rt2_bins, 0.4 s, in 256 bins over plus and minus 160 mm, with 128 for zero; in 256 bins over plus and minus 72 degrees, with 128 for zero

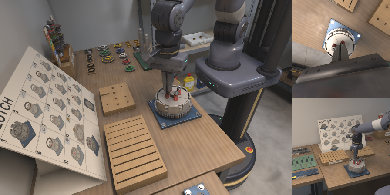R 441 190 1000, 1 1 -100, 68 -74 0, 4. Base. Camera 635 630 1344, -20 -75 -63, -95 31 -8

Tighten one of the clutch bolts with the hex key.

0 130 128 127 128 128 78 254 128 128 128
